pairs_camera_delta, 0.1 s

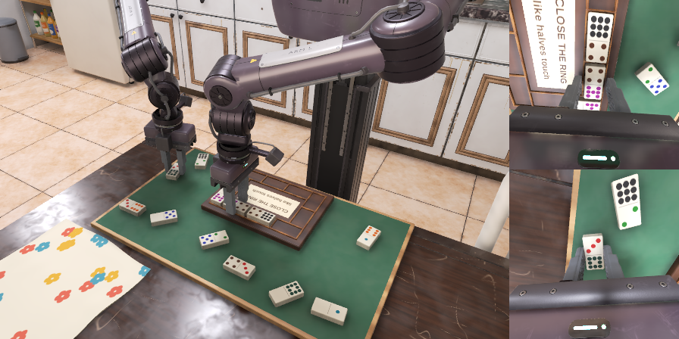R -198 -4 969, 0 81 58, 97 15 -21, 27. L -38 71 840, 1 81 58, -51 50 -69, 37. Base. Camera 1354, 0 -81 -58

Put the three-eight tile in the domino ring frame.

R: position x=+3 y=-14 z=-11 rotation rx=-0.1 ry=-1.0 rz=-0.8 grip=-27 | L: position x=-2 y=-11 z=-12 rotation rx=+0.0 ry=-1.4 rz=-1.0 | base forward=+0 left=+0 turn_left=+0.0
